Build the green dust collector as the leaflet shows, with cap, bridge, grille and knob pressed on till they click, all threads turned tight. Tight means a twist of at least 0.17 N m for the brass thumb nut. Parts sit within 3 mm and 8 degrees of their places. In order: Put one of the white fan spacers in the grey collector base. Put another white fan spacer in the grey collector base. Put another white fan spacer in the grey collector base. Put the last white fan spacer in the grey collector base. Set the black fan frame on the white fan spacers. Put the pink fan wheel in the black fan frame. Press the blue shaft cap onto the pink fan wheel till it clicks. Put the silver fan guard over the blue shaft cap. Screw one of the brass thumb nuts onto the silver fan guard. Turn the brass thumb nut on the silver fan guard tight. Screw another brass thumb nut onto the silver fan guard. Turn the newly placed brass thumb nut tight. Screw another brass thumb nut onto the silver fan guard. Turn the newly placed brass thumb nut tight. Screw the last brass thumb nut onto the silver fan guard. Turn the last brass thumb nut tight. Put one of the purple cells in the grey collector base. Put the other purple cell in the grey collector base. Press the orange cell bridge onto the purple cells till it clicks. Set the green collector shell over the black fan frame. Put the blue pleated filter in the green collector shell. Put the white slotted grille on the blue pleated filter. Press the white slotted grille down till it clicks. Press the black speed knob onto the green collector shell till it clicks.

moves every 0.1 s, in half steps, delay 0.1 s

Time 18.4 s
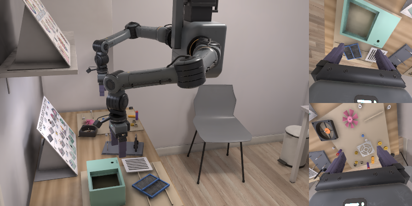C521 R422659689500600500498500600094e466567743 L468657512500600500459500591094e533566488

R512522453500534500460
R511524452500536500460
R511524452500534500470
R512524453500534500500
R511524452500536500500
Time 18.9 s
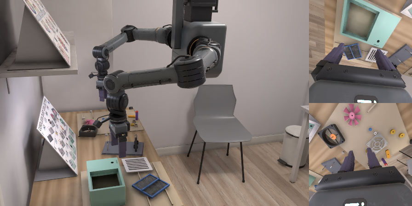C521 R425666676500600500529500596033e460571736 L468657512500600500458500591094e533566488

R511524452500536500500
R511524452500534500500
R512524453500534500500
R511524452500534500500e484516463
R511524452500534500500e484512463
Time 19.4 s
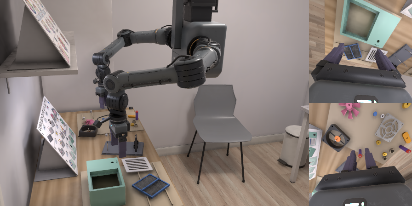C521 R428673662500600500562500578028e454577724 L468657512500600500459500591094e533566488

R511524452500536500500
R512524453500536500500
R512524453500534500500
R510528454500534500500
R510532457500534500500
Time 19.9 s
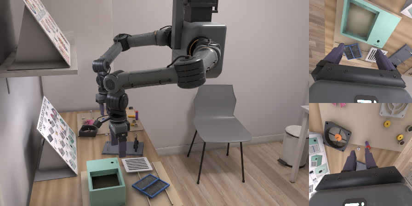C521 R431679650500600500583500556028e451582715 L468657512500600500458500591094e533566488

R509538464500536500500
R508546471500534500500
R505554479500526500500
R503558487499518503500
R501552493499510503500
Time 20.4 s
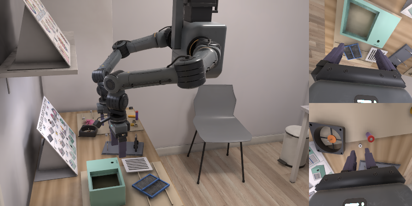C521 R433692641501600500595499530028e450591706 L468657512500600500458500591094e533566488

R500544500
R500528500
R500516500
R500508500
hold
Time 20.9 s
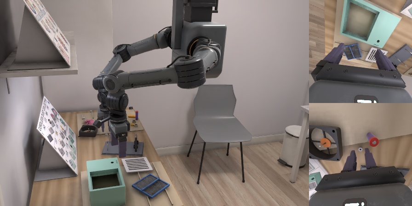C521 R433701641500600500596500527028e452597703 L468657512500600500459500591094e533566488

hold
R500500500
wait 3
R499514503
R499526503
R500530500501500497500
R499528498
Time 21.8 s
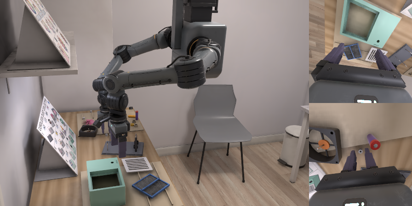C521 R433704641500600500596500527028e452598703 L468657512500600500458500591094e533566488

R500522500500500500500
R501512502
hold
hold
R500500500500500500472
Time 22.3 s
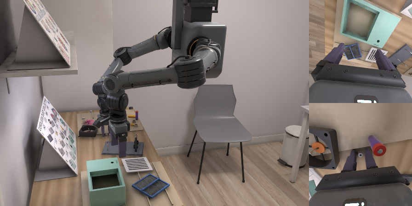C521 R433709641501600500596499527028e453601701 L468657512500600500459500591094e533566488

hold
hold
hold
hold
hold
hold
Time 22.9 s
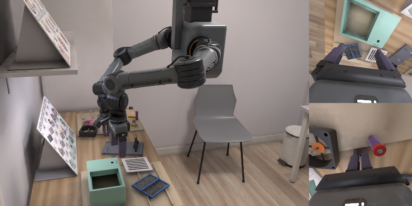C521 R433709641501600500596499527012e453601701 L468657512500600500459500591094e533566488

hold
R500480500e496484505
R500458500e492472511
R499434494e489464514
R503420485
R508428458
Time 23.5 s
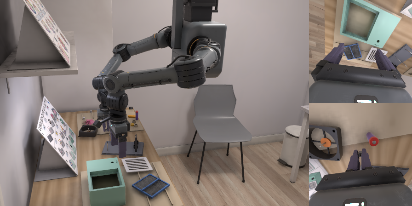C521 R433695640500600500596500527012e451594703 L468658512500600500459500591094e533566488

R514448430
R519472410
R518490403e491490408
R519498401e496484399
R517498401e505492403
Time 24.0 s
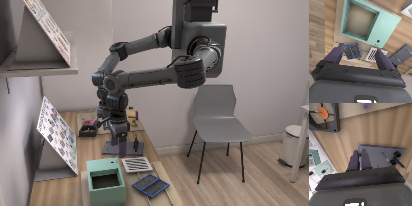C521 R437688619501600501596499527012e448591688 L468657512500600500458500591094e533566488

R518498403e514502408
R519498410e519504414
R514498430
R509502455
R504504478
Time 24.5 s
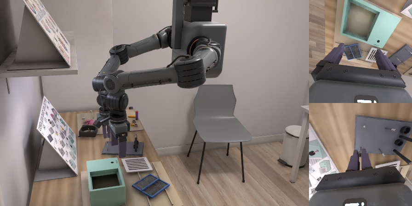C521 R442687596501600500596499527012e452591663 L468657512500600500458500591094e533566488

R503506489
R500506496
hold
R500502500
hold
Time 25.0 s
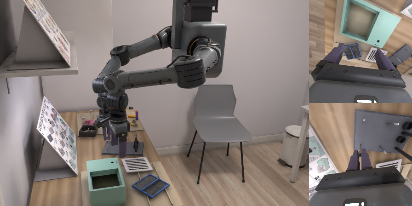C521 R442689594501600500596499527012e453591660 L468657512500600500459500591094e533566488

hold
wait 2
R501504502498500501500
R502508504499500503500
R502510504
R500508500
